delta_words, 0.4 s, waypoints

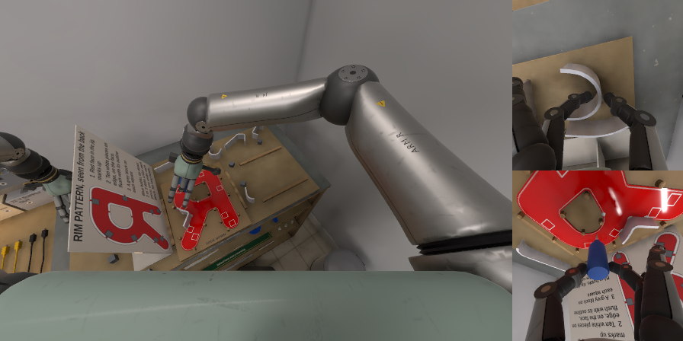R -250 522 318, -45 89 -1, 0 -2 -100, 28, tips 0 -24 144, 23 84 143, 0 23 146, -23 77 145. L -672 626 313, -2 100 3, -21 -3 98, 17, tips 0 18 145, 23 -102 129, 0 -16 147, -23 -102 129. Base. Head 0 55. Camera 673, 0 82 57, 100 0 0

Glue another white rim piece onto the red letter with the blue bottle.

R away 2 close 15t500508497i500505496m500487495r500500500 L right 0 close 17t500492500i500500500m500510500r500500500 B500500500
